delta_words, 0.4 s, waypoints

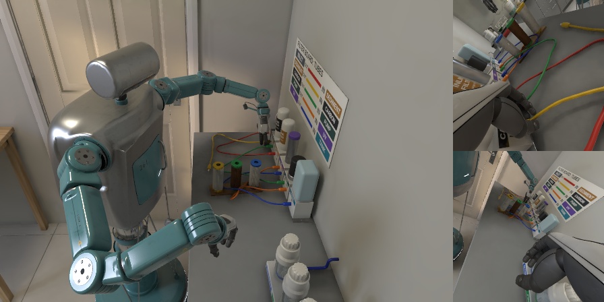R 9 706 549, 0 100 0, 54 0 84, 27, tips 15 26 125, 21 68 126, 4 68 126. L 209 886 1333, 12 98 12, -6 -12 99, 10, tips 15 -33 124, 21 -58 125, 4 -59 125. Base. Camera 928, 2 58 81, 100 -3 0

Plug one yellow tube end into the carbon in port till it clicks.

Rt500500500i500500500m500500500 L right 0 close 10t500494500i500509500m500500501 B500500500
